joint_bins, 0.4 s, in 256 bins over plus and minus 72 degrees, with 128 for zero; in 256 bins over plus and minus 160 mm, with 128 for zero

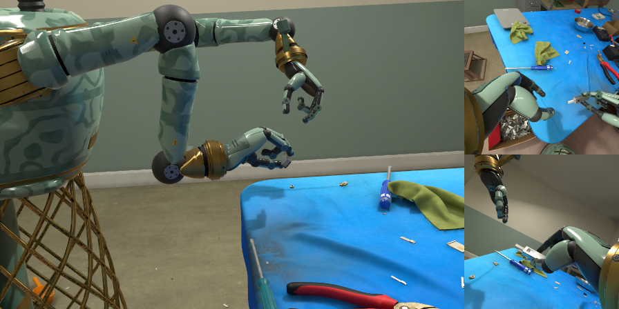R joints 108 -13 4 118 1 103 17, 467 -75 96, 76 34 -55, 62 -11 78, 6, tips 13 27 104, 13 53 105, 6 37 57. L joints 92 19 89 42 -56 -68 30, 511 43 144, -45 -63 -64, -88 17 45, 17, tips 12 -19 104, 13 -59 105, 5 -37 62. Torso joints 594. Camera 353 -910 381, 3 95 -31, 100 -5 -5

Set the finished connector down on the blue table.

142 141 122 131 108 90 139 0 128 128 128 128 128 128 128 128 128 128 128 128 128 128 128 128 53 128 128 128 128 128 128 128 128 128 129
